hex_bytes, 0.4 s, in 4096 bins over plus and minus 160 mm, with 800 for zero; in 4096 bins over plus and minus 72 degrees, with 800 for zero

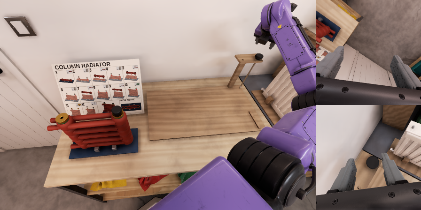R 501 358 653, 47 75 46, 70 0 -71, 52. L -540 235 74, 0 100 0, -84 0 -54, 94. Base. Head -33 52. Camera 695, 0 78 62, 100 0 0

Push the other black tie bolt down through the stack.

7728118E080E81D7F272A800800800800800800000800800800800800
